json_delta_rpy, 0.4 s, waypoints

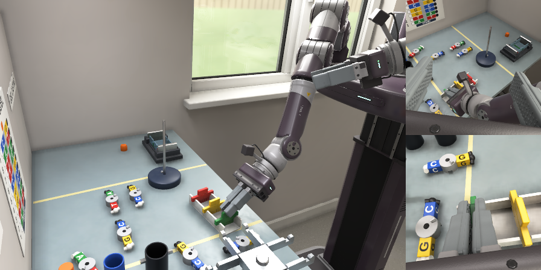R 587 117 56, 81 16 -57, 20 -98 1, 7. L 410 148 385, 73 -55 -40, -64 -75 -13, 94. Base. Camera 902 644 537, -37 -83 -42, -92 39 4

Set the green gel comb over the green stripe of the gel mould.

{"right": {"position": {"x": -0.5, "y": -6.3, "z": 48.3}, "rotation": {"roll": -0.3, "pitch": 0.6, "yaw": -0.2}, "grip": 0.00}, "left": {"rotation": {"roll": 0.1, "pitch": 0.0, "yaw": 0.0}}}
